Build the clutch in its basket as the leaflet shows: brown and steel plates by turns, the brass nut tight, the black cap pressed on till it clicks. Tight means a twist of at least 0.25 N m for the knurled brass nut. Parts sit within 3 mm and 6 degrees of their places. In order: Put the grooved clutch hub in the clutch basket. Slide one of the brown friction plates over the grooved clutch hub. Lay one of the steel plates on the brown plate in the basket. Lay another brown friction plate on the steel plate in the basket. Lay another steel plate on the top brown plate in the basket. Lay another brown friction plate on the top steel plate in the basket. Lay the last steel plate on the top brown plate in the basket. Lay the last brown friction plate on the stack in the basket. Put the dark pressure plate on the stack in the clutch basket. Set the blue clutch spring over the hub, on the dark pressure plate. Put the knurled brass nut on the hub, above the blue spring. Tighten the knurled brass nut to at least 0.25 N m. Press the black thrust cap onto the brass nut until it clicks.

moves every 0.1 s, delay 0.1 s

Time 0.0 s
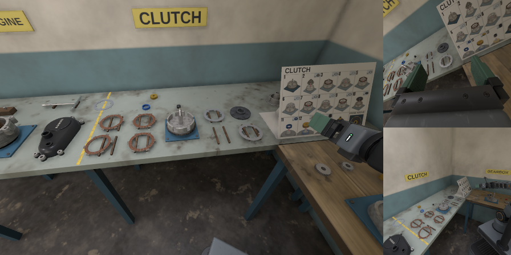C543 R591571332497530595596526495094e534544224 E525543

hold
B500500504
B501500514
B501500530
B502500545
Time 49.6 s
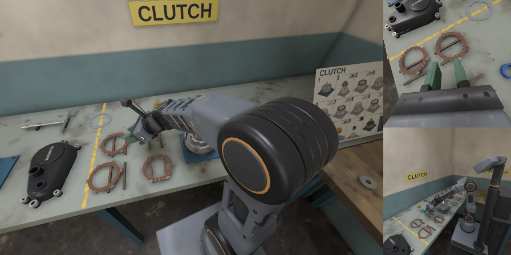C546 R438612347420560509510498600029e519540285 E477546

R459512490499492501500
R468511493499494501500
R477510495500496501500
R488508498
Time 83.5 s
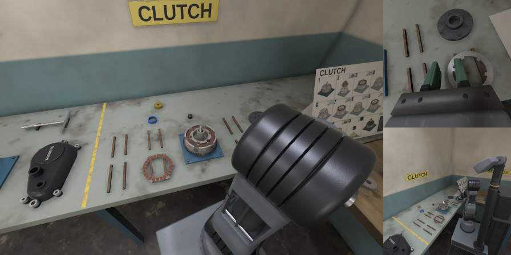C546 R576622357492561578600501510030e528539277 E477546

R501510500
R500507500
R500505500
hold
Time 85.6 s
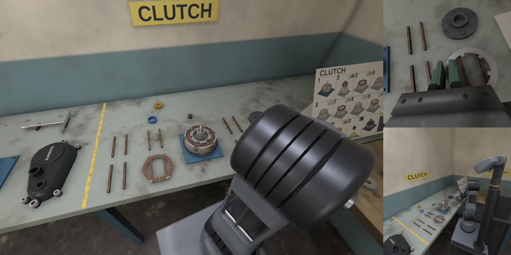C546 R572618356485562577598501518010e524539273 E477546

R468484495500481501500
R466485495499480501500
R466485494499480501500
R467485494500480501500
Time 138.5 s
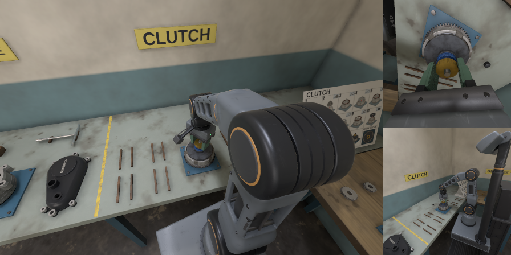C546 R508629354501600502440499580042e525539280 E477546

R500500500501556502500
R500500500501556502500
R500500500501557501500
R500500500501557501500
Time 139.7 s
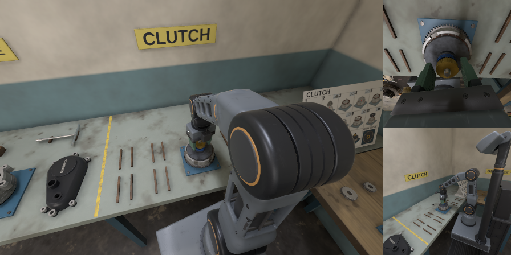C546 R508629354500600501589499545055e525539280 E477546

R500500500500496500500
R500499500500477500500
R500500500500456499500
R500500500500446499500
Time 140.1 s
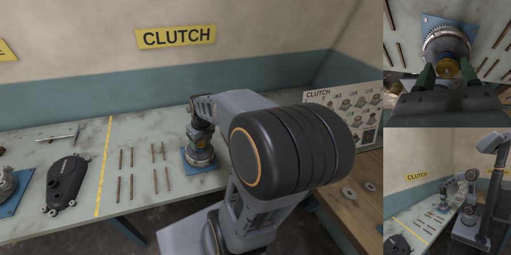C546 R508629354500600502570499572055e525539280 E477546

R500500500499445499500
R500500500499444499500
R500500500500443499500
R500500500500444500500
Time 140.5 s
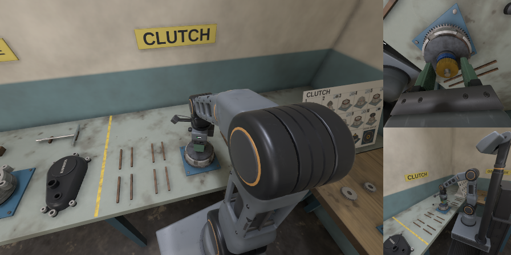C546 R508629354500600502495498600055e525539280 E477546

R500500500500444500500
R500500500500444499500
R500500500500444499500
R500500500499444499500
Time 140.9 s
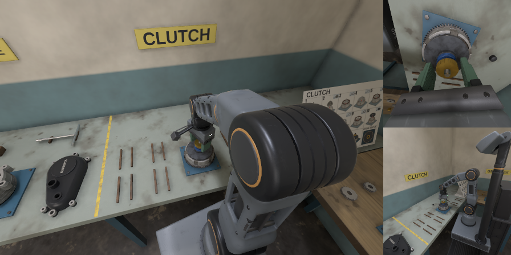C546 R508629354500600502423498564055e525539280 E477546

R500500501499444499500
R500500500500444499500
R500500500500444499500
R500500500500444499500
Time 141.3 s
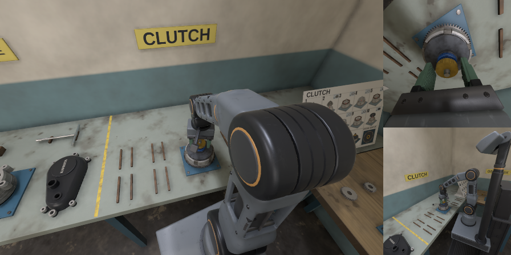C546 R508629354500600502401500487055e525539280 E477546

R500500500499444499500
R500500500499444499500
R500500500500444500500
R500500500500444500500
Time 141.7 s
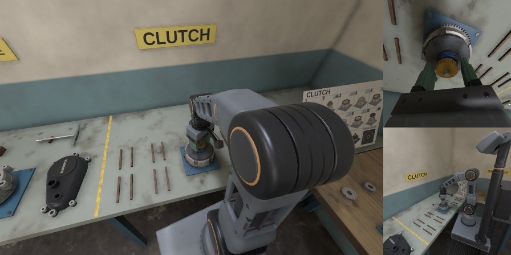C546 R508629354500600501443501418055e525539280 E477546

R501499500500444499500
R500500500500444499500
R500500500500444499500
R500500500500444499500
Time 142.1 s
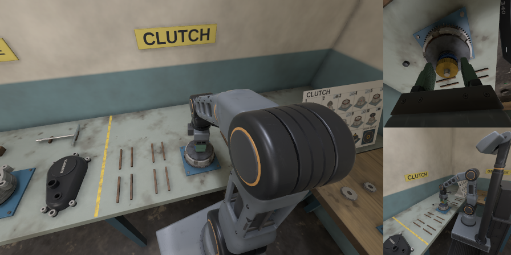C546 R508629354500600501522501402055e525539280 E477546

R500500500499444499500
R500500500499444499500
R500500500500444499460
R500500500500444500460
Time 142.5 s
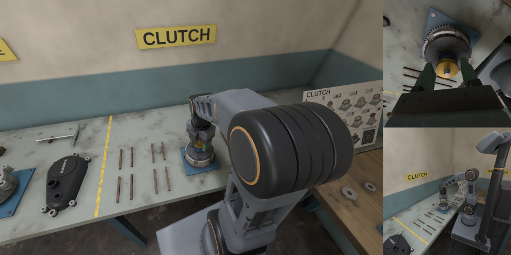C546 R508629354500600501587500450055e525539280 E477546

R500500500500448500460
R500500500500467500500
R500500500500487499500
R500500500500498500460
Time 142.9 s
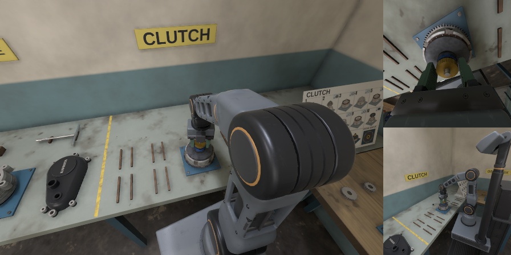C546 R508629354500600501600500498042e525539280 E477546

R500500500500500500490
R500500500500500500490
R500500500500500500490
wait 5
R500500500500523500500
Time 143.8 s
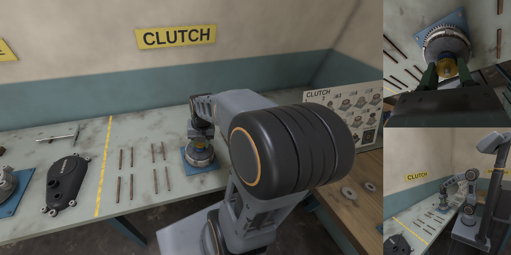C546 R508629354500600501600500498042e525539280 E477546

R500500500500546501500
R500500500500555501500
R500500500500556501500
R500500500501556501500
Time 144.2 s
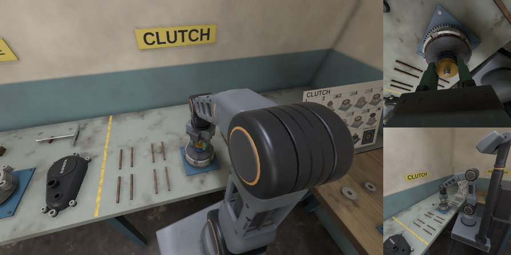C546 R508629354501600501573500431042e525539280 E477546

R500500500501556501500
R500500500501556501500
R500500500501556501500
R500500500502556501500
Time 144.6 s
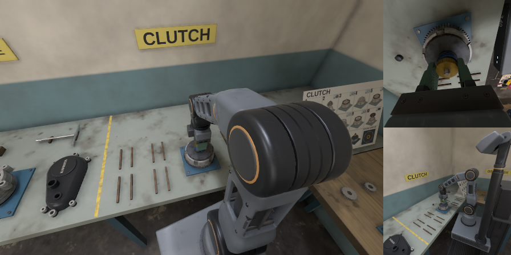C546 R508629354501600500499500400042e525539281 E477546

R500500500502556501500
R500500500502556501500
R501500500502557501500
R500500500502556501500
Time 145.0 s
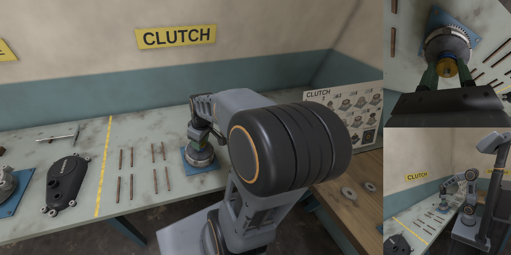C546 R508629354499600501425500434042e525539281 E477546

R500500499501556500500
R500500499501556500500
R500500499501556500500
R500500499501556501500
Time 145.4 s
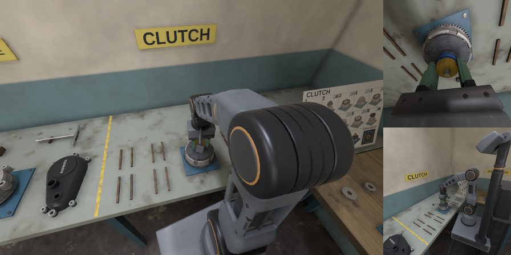C546 R508629354500600501400500510042e525539280 E477546

R500500499501556501500
R500500499501556501500
R500500499501556501500
R500500499501556501500
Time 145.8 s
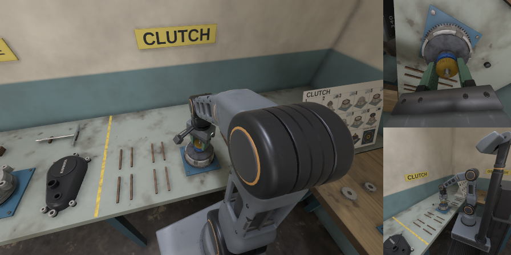C546 R508629354501600501440500580042e525539280 E477546

R500500500501556502500
R499500500502556502500
R499500500502556501500
R499500500502556501500
